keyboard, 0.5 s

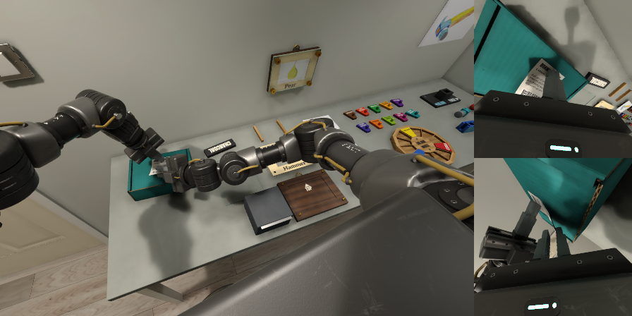R -255 568 394, -82 45 37, 16 79 -60, 13. L -277 587 464, 22 95 21, 69 -30 66, 0. Base. Head -26 52. Camera 671, 0 78 62, 100 0 0

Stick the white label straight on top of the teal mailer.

R> d32 r8 w8 k1 q1 l2
